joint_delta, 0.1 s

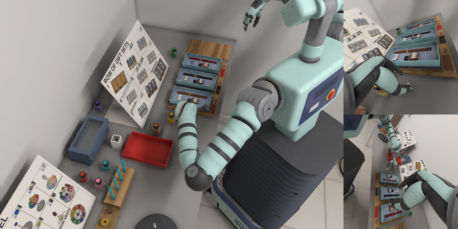R joints 154 70 -128 124 -33 43 124, 358 -77 328, 0 0 -100, 9 100 0, 23, tips 12 15 105, 13 64 106, 5 36 62. L joints -16 67 -1 136 73 -54 46, 325 276 48, -8 -34 -94, -98 21 0, 18, tips 12 -18 104, 13 -60 105, 5 -37 62. Torso joints 238. Base. Camera -293 859 1142, 48 -38 -79, -62 -78 0

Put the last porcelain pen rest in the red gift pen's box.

Rt501499500i500500500m500500499 L499488488491486506488499t500500500i500500500m500500499 B500500500
